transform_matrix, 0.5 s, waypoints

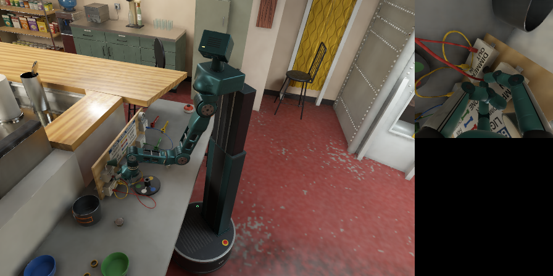R 501 -211 141, 47 -50 -73, 51 -53 68, 15, tips 0 29 107, 8 4 146, -8 5 146. Base. Camera 734 875 1269, -49 -62 -61, -82 57 8
matrix: 0.723 0.506 0.471 0.501 0.691 -0.525 -0.497 -0.211 -0.004 0.685 -0.729 0.141; gripper: 0.015; thumb: 0.000 0.029 0.107; index: 0.008 0.004 0.146; middle: -0.008 0.005 0.146
base: 0.000 0.000 0.000

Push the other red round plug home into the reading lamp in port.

matrix: 0.723 0.506 0.471 0.504 0.691 -0.525 -0.497 -0.213 -0.004 0.684 -0.729 0.142; gripper: 0.000; thumb: 0.000 0.029 0.105; index: -0.005 -0.003 0.137; middle: 0.004 -0.003 0.137
